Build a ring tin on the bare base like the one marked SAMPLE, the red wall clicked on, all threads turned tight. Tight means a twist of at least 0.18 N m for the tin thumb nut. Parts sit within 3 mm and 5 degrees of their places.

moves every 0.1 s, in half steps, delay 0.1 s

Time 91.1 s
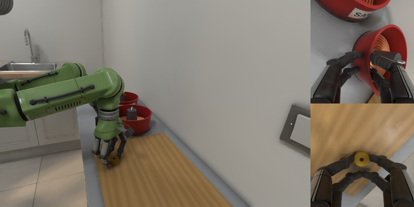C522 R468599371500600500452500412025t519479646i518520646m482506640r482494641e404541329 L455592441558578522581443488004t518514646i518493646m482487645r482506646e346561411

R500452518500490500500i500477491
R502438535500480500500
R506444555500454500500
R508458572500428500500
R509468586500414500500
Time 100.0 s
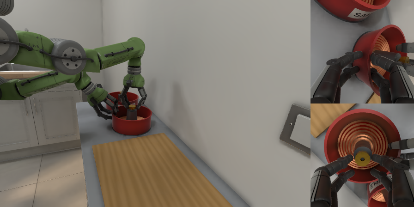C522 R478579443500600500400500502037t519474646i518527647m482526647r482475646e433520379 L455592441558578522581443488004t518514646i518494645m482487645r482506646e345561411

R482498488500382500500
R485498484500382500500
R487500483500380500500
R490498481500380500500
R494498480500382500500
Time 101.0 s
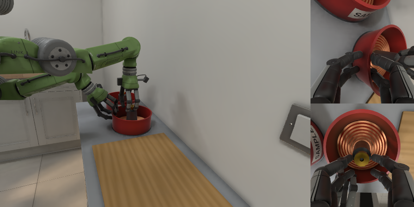C522 R475579436500600500557500418036t519474646i518527647m482526647r482475646e429520373 L455592441558578522581443488004t518514646i518494645m482487645r482506646e345561411

R513498489500394500500 Lt500487494i500522487
R512498492500412500500
R505498495500446500500
hold
hold
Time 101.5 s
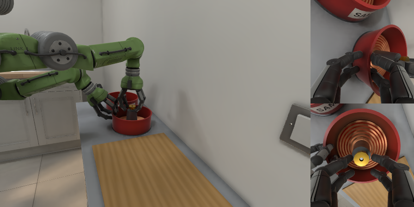C522 R478579434500600500599500489036t519474646i518527647m482526647r482475646e431516372 L455592441558578522581443488004t518514646i518494645m482487645r482506646e345561411

hold
hold
R497498497500502500500t500502500i500497500m500497500r500502500
R497500497500506500500t500504500i500495500m500495500r500504500
R496500499500514498500t500504500i500495500m500495500
R494498499500528498500t500504500i500495500m500495500r500504500
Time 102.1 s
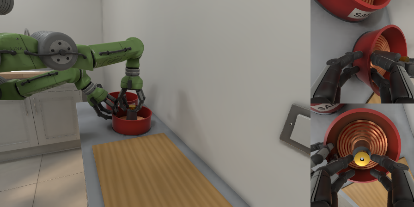C522 R477579434500600500599500488033t519476646i518525647m482524647r482476646e431516372 L455592441558578522581443488004t518514646i518494645m482487645r482506646e345561411

R490498500500554500500t500508498i500488496m500488496r500511497
R487498503500580500500t500525489i500464482m500466483r500533484
R486498507500600500500t499536479i500450465m500453467r500547468
R488496509500610500500t500535479i500451465m500462472r500538472
R489496512500614500500t500533483i500454471m500472482r500528482
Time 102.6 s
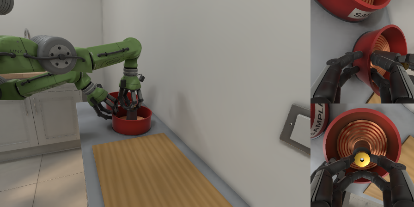C522 R475580435500600500577500436023t519481645i518520646m482504640r482494640e429519373 L455592441558578522581443488004t518514646i518494645m482487645r482506646e345561411

R493496513500614498500t500526488i500461479m500480489r500521489
R495496513502614498500t500522491i500466484m500485493r500516493
R499496514502614498500t500519493i500471488m500489495r500512495
R503496513500614500500t500516495i500476491m500493497r500508497
R506496512500614500500t500512496i500480493m500497499r500503499
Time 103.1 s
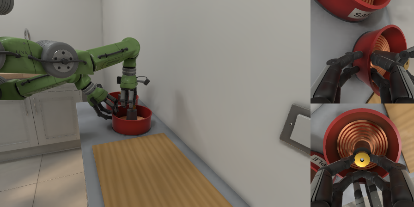C522 R474580439500600500482500402023t518481646i518520646m482505641r482494641e429522376 L455592441558578522581443488004t518514646i518494645m482487645r482506646e345561411

R508496510500616500500t500509497i500485495m500501501r500499501
R510498509500616500500t501507498i499488497m500504502r500496502
R513498505500614498500t501506498i499491497m500506502r500494502
R514496501500614498500t500504499i499492498m500507502r500494502
R515498497500614500500i499493498m500506502r500494502
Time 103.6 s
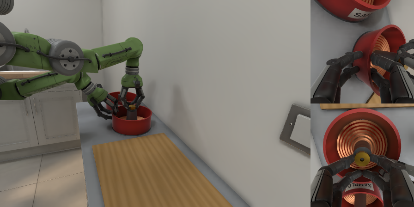C522 R477579442500600500405500467025t519480647i518521647m482508643r482490643e432521379 L455592441558578522581443488004t518514646i518494645m482487645r482506646e345561411

R515498495500614500500t500503499i499494499m500505502r500495502
R514498491500614500500i499495498m500504501r500496501
R513498489500616500500t501502499i499495499m500503501
R510498484500616500500i499496498r500498500
R506498483500614500500t500505499i499492498m500498500r500502500
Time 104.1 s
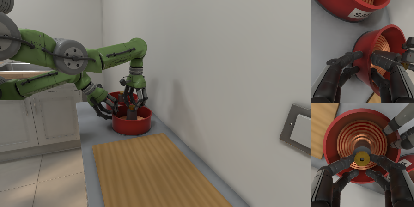C522 R481579442500600500425500566026t518479647i518521647m482516645r482483646e435520380 L455592441558578522581443488004t518514646i518494645m482487645r482506646e345561411

R502498480500614498500t500509497i499487496m500493497r500507497
R501498480500614498500t500513496i499481494m500486495r500513495
R496498481500614500500i499481493r500512495
R494498480500614500500t500510497i499485495m500496499r500504499
R490498481500614500500t500507498i499489497m500504502r500497502
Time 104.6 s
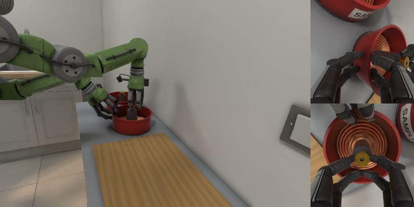C522 R482579437500600500521500598024t519480647i518520647m482506642r482493642e435525377 L455592441558578522581443488004t518514646i518494645m482487645r482506646e345561411

R487498485500610500500t500506498i499492497m500506502r500494502
R488498489500592500500t500505498i499493498m500507502r500493502
R490498491500566500500t500504499i499494498m500506502r500494502
R493498494500534500500t500503499i498495499m500505502r500495502
R497498497500512500500i498495499 Li500521488
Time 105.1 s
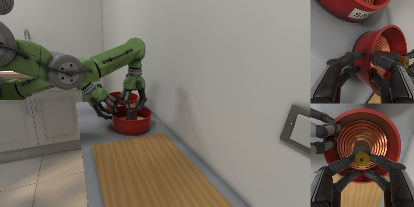C522 R480579434500600500589500545025t518479647i518521647m482513644r482486644e433530374 L455592441558578522581443488004t518514646i518494645m482487645r482506646e345561411

Ri498494498
Ri498494499
R499498496502498500500t500503499i499496499
R498498498502494500500t500501500i500499500
R500496498500484500500t500499500i500501500
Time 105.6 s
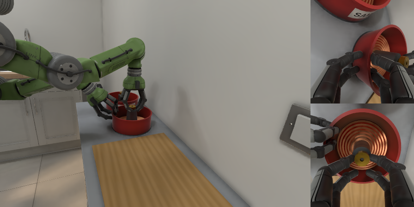C522 R480579434500600500591500541026t518479647i518521647m482515646r482483646e433530374 L455592441558578522581443488004t518514646i518494645m482487645r482506646e345561411

R504496501500460500500t500498500i500501500m500501500r500499500
R507498504500436500500t500498500i500502500m500503500r500497500
R509498506500412500500t500497500i500503500m500504500
R508498508500394500500t500495500i500505500m500508500r500493500
R504498511502386500500i500503499m500508500r500493500
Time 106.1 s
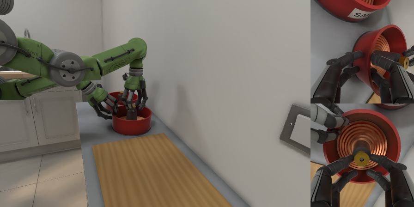C522 R481579436500600500564500577031t518476647i518524647m482517646r482481646e434527375 L455592441558578522581443488004t518514646i518494645m482487645r482506646e345561411

R501498513502386500500t500499500m500507501r500494501
R499498514500386498500
R497496514500384498500
R491496514500386500500r500499500
R487498511500386500500
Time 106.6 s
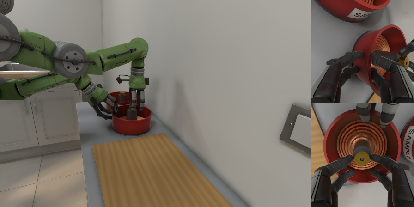C522 R482579440500600500464500593037t518474647i518526646m482526647r482474647e435522378 L455592441558578522581443488004t518514646i518494645m482487645r482506646e345561411

R486498509500386500500
R483498504500386500500
R481498502502384500500
R482500498502386500500
R482498496500386500500
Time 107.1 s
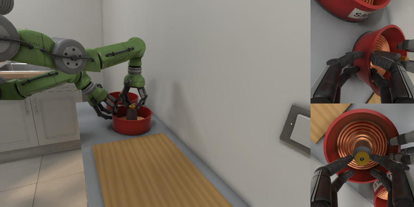C522 R479579442500600500401500514037t518474647i518526646m482526647r482474647e434520380 L455592441558578522581443488004t518514646i518494645m482487645r482506646e345561411

R481498492500386500500
R482498488500386500500
R485498484500386500500
R489498483500384500500
R492500482500384500500
